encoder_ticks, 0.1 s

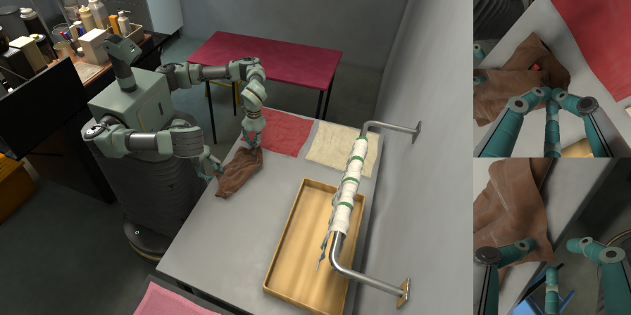R joints 107 -1 -119 141 -157 106 114, 370 -14 774, 57 0 -82, -82 0 -57, 46, tips 0 -32 147, 27 15 146, -27 15 147. L joints 95 28 -79 98 -130 127 105, 497 113 880, 0 0 -100, 19 98 0, 0, tips 0 7 149, 8 -4 149, -8 -4 150. Torso joints 201. Base. Camera 839 -732 1769, -31 61 -73, 91 41 -4
3266,2038,693,3652,262,3253,3342,46,0,-32,147,27,15,146,-27,15,147,3123,2361,1144,3161,570,3498,3239,0,0,7,149,8,-4,149,-8,-4,150,201,0,0,2048

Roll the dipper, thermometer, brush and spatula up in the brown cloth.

3265,2037,690,3663,256,3260,3349,45,0,-31,147,27,15,146,-26,15,147,3123,2361,1144,3160,570,3498,3239,10,0,-9,140,-13,7,136,13,7,137,201,0,0,2048
